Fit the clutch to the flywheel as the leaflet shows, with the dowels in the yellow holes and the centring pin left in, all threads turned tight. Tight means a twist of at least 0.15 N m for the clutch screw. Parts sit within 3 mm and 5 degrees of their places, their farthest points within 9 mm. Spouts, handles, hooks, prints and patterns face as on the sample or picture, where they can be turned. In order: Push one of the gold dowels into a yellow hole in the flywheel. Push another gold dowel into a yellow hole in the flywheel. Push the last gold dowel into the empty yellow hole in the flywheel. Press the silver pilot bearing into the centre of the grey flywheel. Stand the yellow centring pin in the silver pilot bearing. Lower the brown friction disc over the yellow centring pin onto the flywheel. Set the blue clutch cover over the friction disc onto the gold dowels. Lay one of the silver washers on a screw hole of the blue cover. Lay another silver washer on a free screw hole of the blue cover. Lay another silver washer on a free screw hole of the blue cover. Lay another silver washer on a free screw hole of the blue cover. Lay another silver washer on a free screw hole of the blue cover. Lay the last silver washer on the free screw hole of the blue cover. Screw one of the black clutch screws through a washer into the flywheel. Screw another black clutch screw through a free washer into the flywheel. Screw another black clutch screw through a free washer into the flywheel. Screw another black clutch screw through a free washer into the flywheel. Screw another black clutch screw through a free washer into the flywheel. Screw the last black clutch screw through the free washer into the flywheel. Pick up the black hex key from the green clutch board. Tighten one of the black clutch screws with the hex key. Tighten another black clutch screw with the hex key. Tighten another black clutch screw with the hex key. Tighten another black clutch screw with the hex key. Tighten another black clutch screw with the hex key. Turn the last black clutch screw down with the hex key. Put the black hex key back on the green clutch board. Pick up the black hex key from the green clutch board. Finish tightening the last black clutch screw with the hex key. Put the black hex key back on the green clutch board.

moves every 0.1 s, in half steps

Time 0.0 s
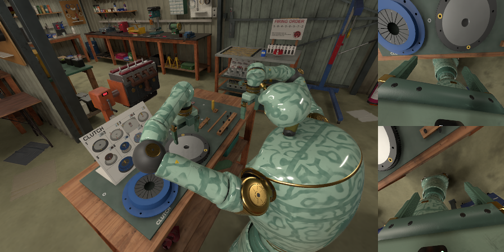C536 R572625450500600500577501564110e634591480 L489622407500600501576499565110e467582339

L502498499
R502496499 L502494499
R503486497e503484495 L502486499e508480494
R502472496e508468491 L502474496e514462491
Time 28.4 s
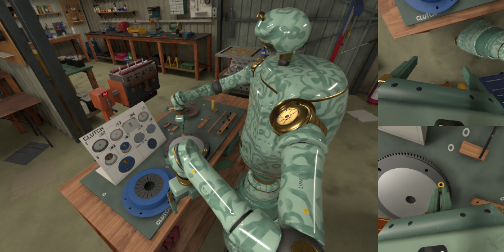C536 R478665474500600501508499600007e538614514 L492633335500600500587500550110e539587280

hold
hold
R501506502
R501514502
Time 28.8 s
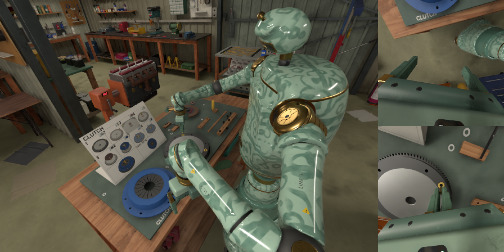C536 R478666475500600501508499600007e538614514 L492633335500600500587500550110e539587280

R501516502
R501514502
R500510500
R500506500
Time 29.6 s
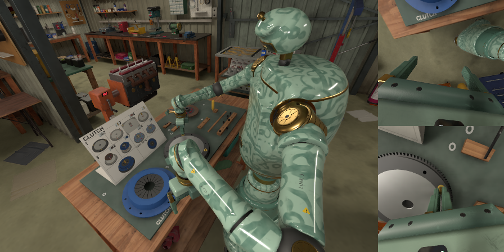C536 R478670475500600501508499600007e539616513 L492633335500600500587500550110e539587280

R501512502
R501516502502502499500
hold
hold
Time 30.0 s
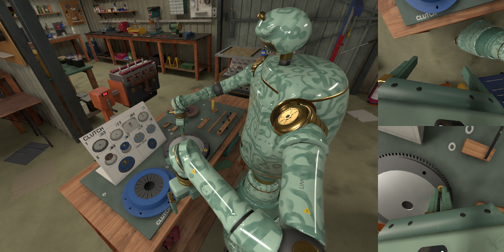C536 R478671475500600501509499600007e539617512 L492633335500600500587500550110e539587280

R503506503
R503502503499500498510
R503500503502500499506
R503496500
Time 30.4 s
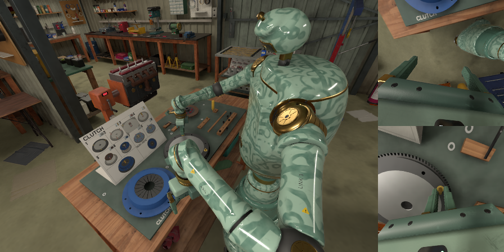C536 R478671475501600501509499600013e539616513 L492633335500600500587500550110e539587280

R500484497500500500500
R499474498498500501500
R500482500
R500494500
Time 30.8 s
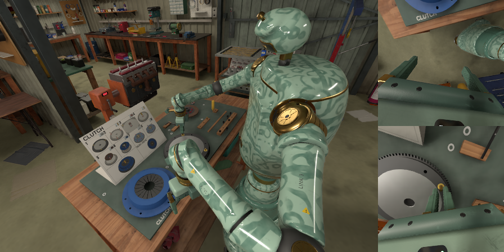C536 R478667475500600501509499600013e538615514 L492633335500600500587500550110e539587280

hold
R500500500500500500487
hold
hold
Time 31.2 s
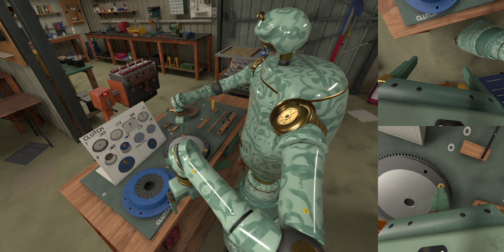C536 R478667475500600501509499600000e538615513 L492633335500600500587500550110e539587280

hold
hold
R503504500
R503510500
R501512502
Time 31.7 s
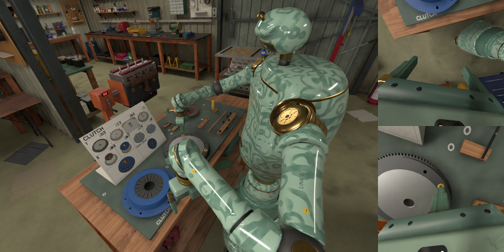C536 R478668475500600501509499600000e539615513 L492633335500600500587500550110e539587280

R501514502502500499500
R503518503
R503522503500500497500
R504524505
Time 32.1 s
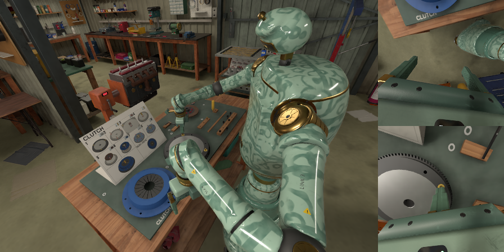C536 R478668475500600501509499600000e538615513 L492633335500600500587500550110e539587280

R504526505
R504530505
R504532505
R504534505
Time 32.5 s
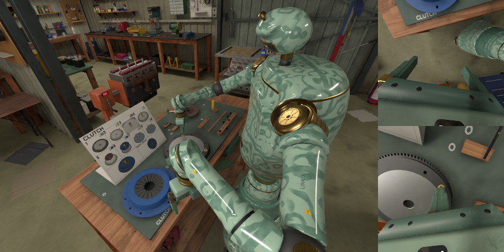C536 R478670475500600501509499600000e539616513 L492633335500600500587500550110e539587280

R505534506
R505532506
hold
hold
R504520505
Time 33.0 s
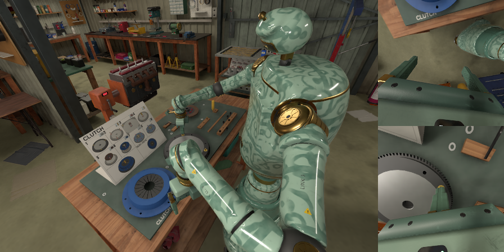C536 R478670475500600501509499600000e539616513 L492633335500600500587500550110e539587280

R503512503
R501504502502500499500
R503494503500500500522
R506480508
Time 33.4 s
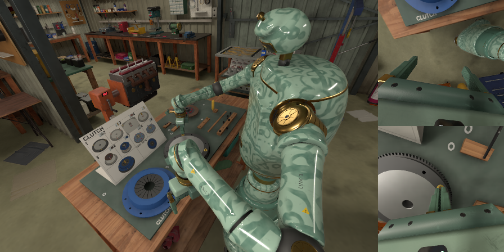C536 R479669475500600501509499600018e539616513 L492633335500600500587500550110e539587280

R516468516
R537468537e530488542
R556476560e553488560
R567484574e569482567
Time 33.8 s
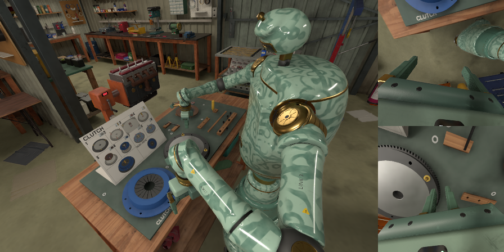C536 R488663485500600501509499600022e545613522 L492633335500600500587500550110e539587280

R571490578
R574496579
R575502580
R573506580
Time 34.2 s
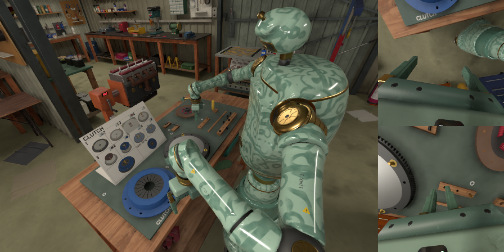C536 R502662500500600501509499600022e564607536 L492633335500600500587500550110e539587280

R571510578
R570512574
R565514568
R549514552
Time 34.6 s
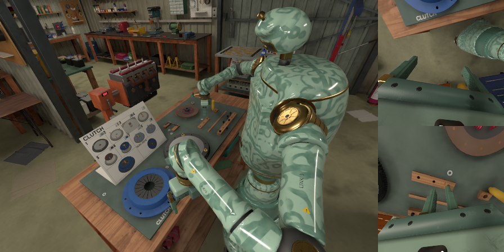C536 R519665518500600501508499600022e582596545 L492633335500600500587500550110e539587280

R531510537
R515506518
hold
hold
hold
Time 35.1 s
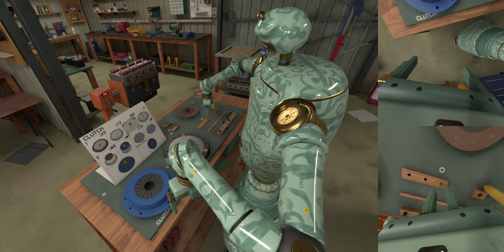C536 R522666521500600501508499600022e586592546 L492633335500600500587500550110e539587280

R500516500500498500500
R500534500
R500538500
R500532500
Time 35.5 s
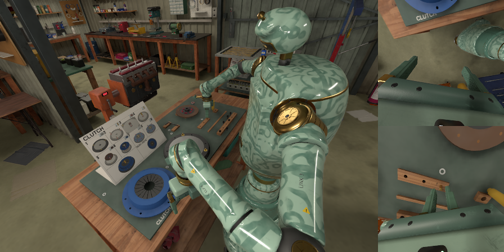C536 R522671521500600501507499600022e585595545 L492633335500600500587500550110e539587280

R502522499
R502512499
R500506500
hold
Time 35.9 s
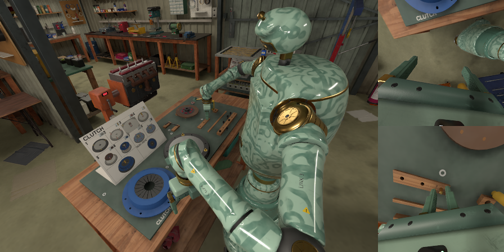C536 R522676521500600501507499600022e585597544 L492633335500600500587500550110e539587280

hold
R502498499500500500478
hold
hold
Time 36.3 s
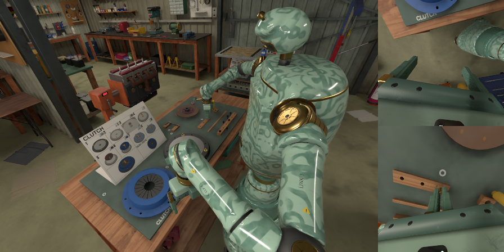C536 R522676521500600501507499600007e585597545 L492633335500600500587500550110e539587280

hold
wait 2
R500486500
R499474498
R498464494
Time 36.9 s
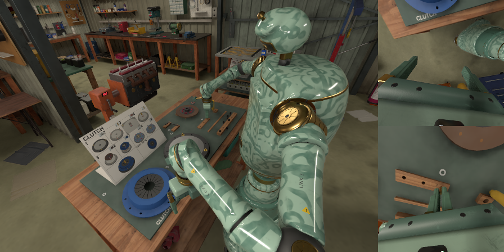C536 R521673521500600501507499600007e585595545 L492633335500600500587500550110e539587280

R493460485
R476464462
R461470438
R452476425
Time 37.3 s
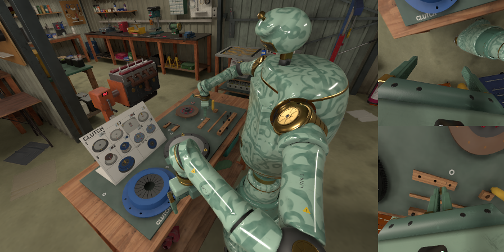C536 R516665513500600501508499600007e580598544 L492633335500600500587500550110e539587280

R449478418
R448480413
R447484412
R447486412
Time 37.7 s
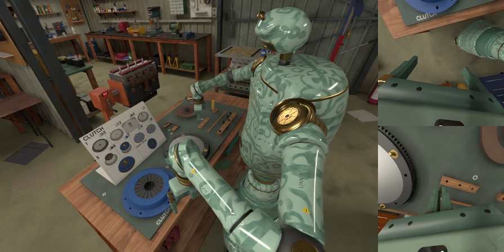C536 R505661494501600501508499600007e562607535 L492633335500600500587500550110e539587280

R447486412e420528445
R447488412
R448490413
R448490413
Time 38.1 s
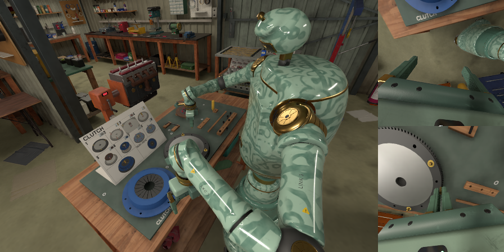C536 R492659475501600501508499600007e544611522 L492633335500600500587500550110e539587280

R448492413
R448496413500500503500e439508421
R447498412e446508414
R447500412e449500412
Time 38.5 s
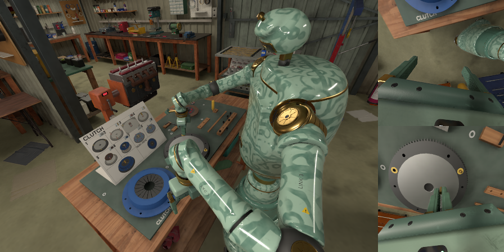C536 R480658455501600501508499600007e530612505 L492633335500600500587500550110e539587280

R448502413e455496410
R448504413e461494404
R448506416e467490402
R452512425e475490408
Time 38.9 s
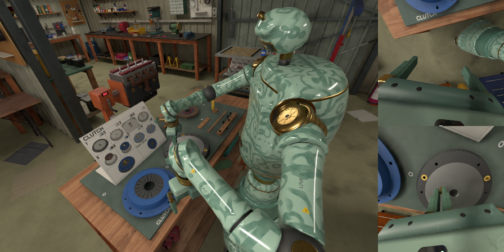C536 R468659436501600501508499600007e521610483 L492633335500600500587500550110e539587280

R464520439
R478526464
R490530485
R497522497
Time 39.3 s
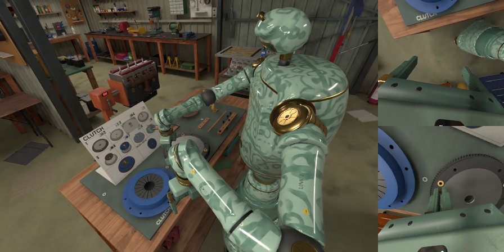C536 R462664427500600501508499600007e519609471 L492633335500600500587500550110e539587280

hold
hold
hold
R500508503
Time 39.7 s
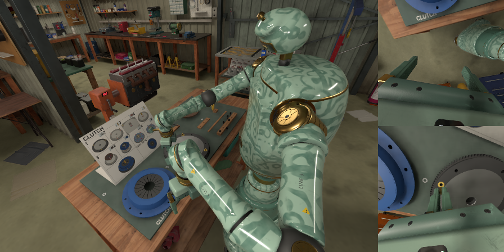C536 R462665427500600501508499600007e519610471 L492633335500600500587500550110e539587280

R498516501
R500518500
R501516502
R501510502
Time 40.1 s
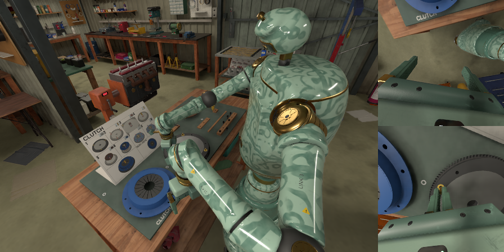C536 R462669427500600501508499600007e520611470 L492633335500600500587500550110e539587280

R500506500
R500506500
R500506500
R501506502
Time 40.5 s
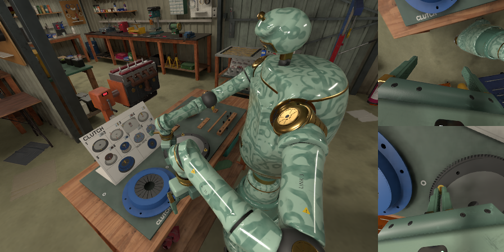C536 R462670427500600501508499600007e520611469 L492633335500600500587500550110e539587280

R500510503
R500514503502502499500
R501518504
hold
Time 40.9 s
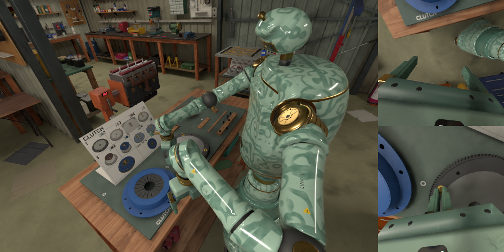C536 R462671427500600501508499600007e520611469 L492633335500600500587500550110e539587280

hold
hold
R501506504
R501502504502500499510
R501502504502500499506
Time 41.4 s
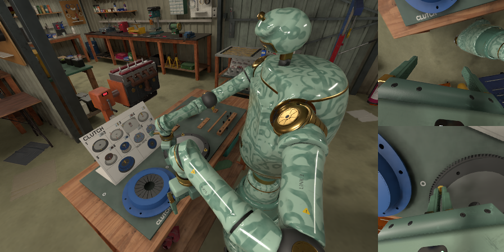C536 R462671427500600501508499600007e520611469 L492633335500600500587500550110e539587280

hold
hold
R500494500
R499484498
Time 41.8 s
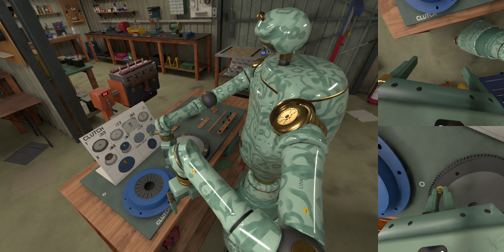C536 R462672428500600502509498600013e520611469 L492633335500600500587500550110e539587280

R500476497498500501500
R502482499
hold
hold
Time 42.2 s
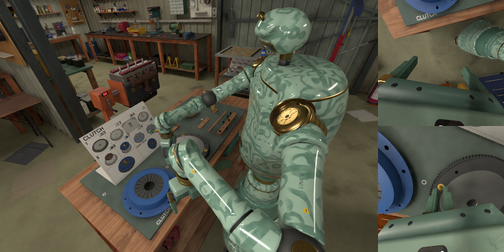C536 R462668427500600501509499600013e519610470 L492633335500600500587500550110e539587280

R500500500500500500487
hold
hold
hold
hold
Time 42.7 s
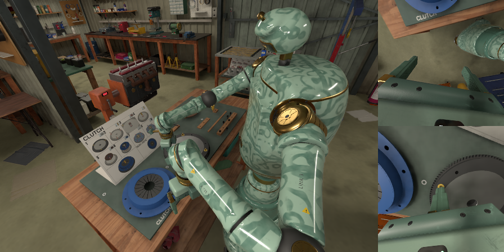C536 R462668427500600501509499600000e519610470 L492633335500600500587500550110e539587280

R501504502
R501510502
R503512503502500499500
R503514503
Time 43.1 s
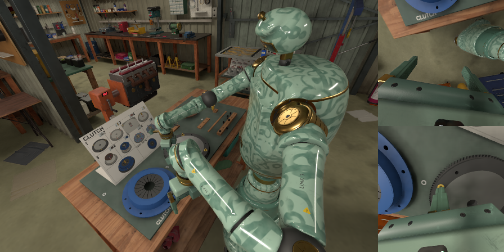C536 R462668427500600501508499600000e520610469 L492633335500600500587500550110e539587280

R501518504
R501522504
R502526506
R502530506
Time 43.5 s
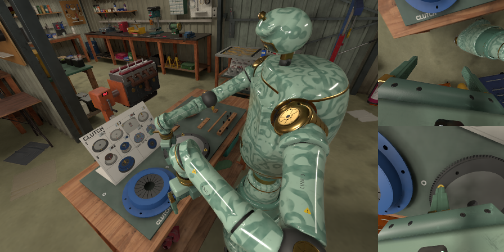C536 R462669427500600501508499600000e520610469 L492633335500600500587500550110e539587280

R502530506
R504532507
R504536507
R504536507
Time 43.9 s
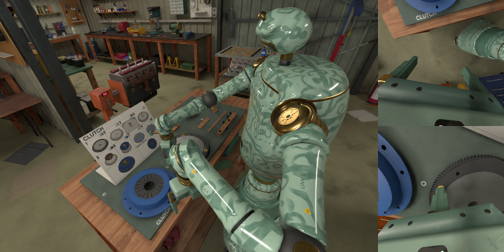C536 R462671427500600501508499600000e520611469 L492633335500600500587500550110e539587280

hold
hold
R502520506
R504514505
R503506503
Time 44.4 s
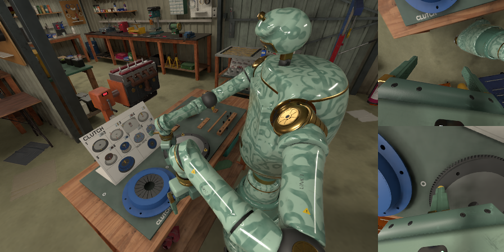C536 R462671427500600501508499600000e520611469 L492633335500600500587500550110e539587280

R503496503500500500540
R505482509500500500540
R507470520501502502540
R510474546500504503500
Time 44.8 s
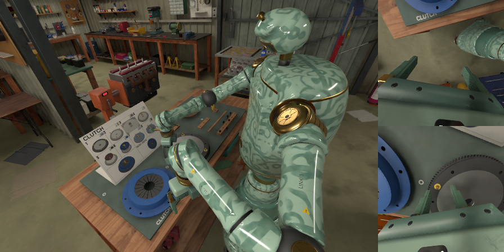C536 R462667430500600501509499600046e520611472 L492633335500600500587500550110e539587280

R515482574500504503500
R519488591500506503500
R523492598500506503500
R523496601501506504500
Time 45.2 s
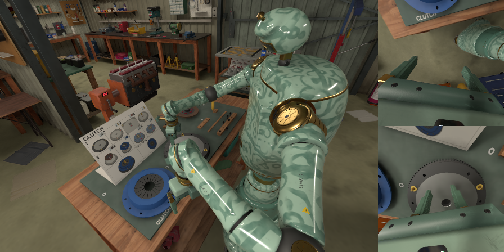C536 R467664451496600501513499599046e525614491 L492633335500600500587500550110e539587280

R521496600501506504500
R523496601501506502500
R523496601501506502500
R523498601501506504500
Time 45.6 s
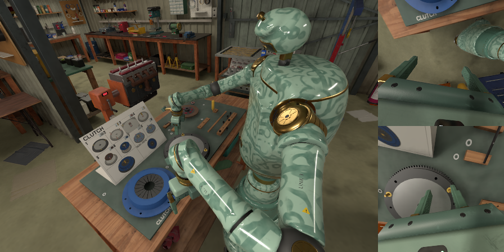C536 R472663473493600502518499598046e534614509 L492633335500600500587500550110e539587280

R521500600501506504500
R521500600500506503500
R521500600501508504500
R521500600503508503500
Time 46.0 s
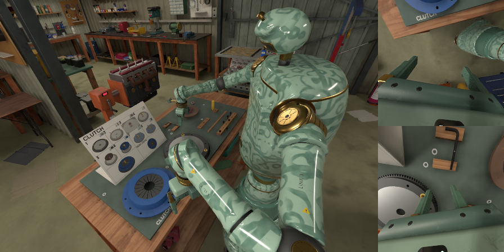C536 R477663495490599503523499597046e546612523 L492633335500600500587500550110e539587280

R521502600503506503500
R521504600501506504500
R521502600501506504500
R521502600501506504500
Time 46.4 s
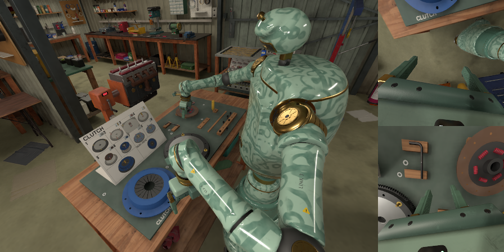C536 R482663517487599505527499596046e557608533 L492633335500600500587500550110e539587280

R523506598503506503500
R523506601503506503500
R521506600501506504500
R521508600501506504500
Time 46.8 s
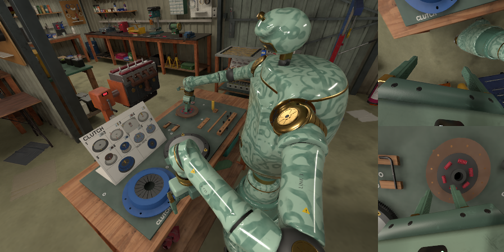C536 R486664537485599506531499595046e566604538 L492633335500600500587500550110e539587280

R521508600503508503500
R521506600504508505500
R523506598502506506500
R523508601501506504500
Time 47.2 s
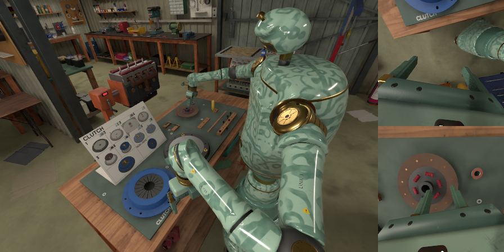C536 R491666559482598508536499593046e571602541 L492633335500600500587500550110e539587280

R520512598503506503500
R519514594504506505500
R518514584504506505500
R514510564503504503500
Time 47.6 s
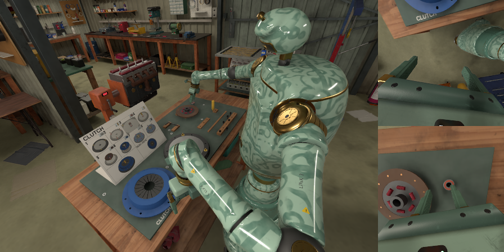C536 R497669582479597511541499591046e570602540 L492633335500600500587500550110e539587280

R509506542
R504504520501502502500
hold
hold
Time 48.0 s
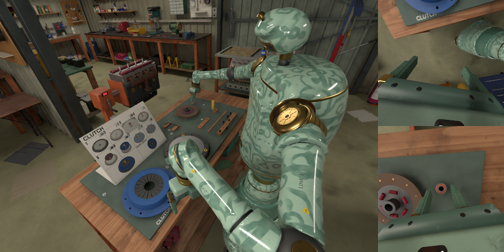C536 R498670586478597511541499591046e568603540 L492633335500600500587500550110e539587280

hold
R500514500
R499528498
R499530498
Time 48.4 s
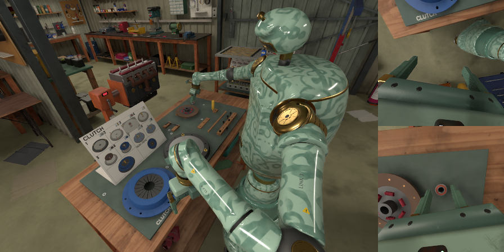C536 R498673586479597511541499591046e567604539 L492633335500600500587500550110e539587280

R502526499
R502516499
R500510500
R500504500
